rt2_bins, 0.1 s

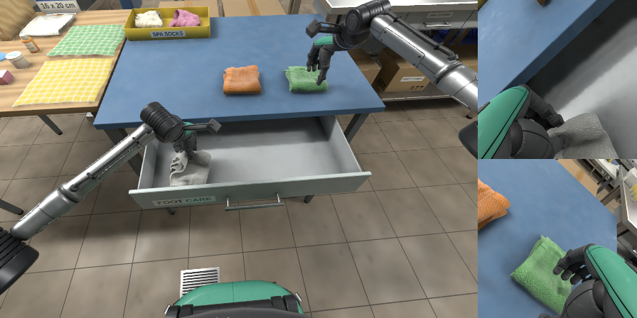R 705 -294 875, -2 0 -100, 100 5 -2, 57, tips 15 11 124, 21 83 125, 4 83 125, -13 83 121, -27 85 109. L 528 93 746, -15 1 -99, -99 8 15, 3, tips 15 -36 125, 21 -56 127, 2 -53 125, -12 -44 119, -27 -49 109. Base. Head -5 47. Camera 136 -13 1267, 57 -5 -82, -8 -100 1

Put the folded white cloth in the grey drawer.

0 128 128 128 128 128 128 103 128 128 128 128 128 128 128 128 128 128 128 128 128 128 128 131 128 124 129 131 128 255 128 128 128 128 128 128 128 128 128 128 128 128 128 128 128 128 128 128 128 128
